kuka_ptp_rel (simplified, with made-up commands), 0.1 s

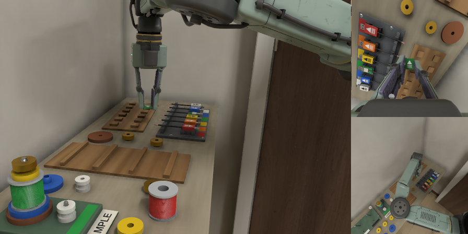R joints -43 105 89 105 76 87 -1, 705 -91 73, 0 0 -100, 88 48 0, 20. Torso joints 618. Base. Camera 420 617 276, 27 -91 -30, -96 -29 4

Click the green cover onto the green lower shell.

PTP_REL {A1 1.07, A2 1.45, A3 0.34, A4 2.07, A5 -1.03, A6 -1.34, A7 -12.79}
GRIP(10.9)
